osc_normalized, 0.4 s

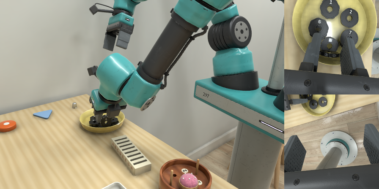R 489 -298 225, 39 26 -89, 5 -97 -26, 94. L 597 -143 52, -2 -54 -84, -100 3 1, 33. Camera 855 498 399, -48 -79 -38, -86 51 3

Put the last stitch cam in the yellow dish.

[0.000, 0.000, 0.000, 0.000, 0.000, 0.000, -1.00, -0.001, -0.073, -0.054, 0.000, 0.000, 0.000, 0.36]
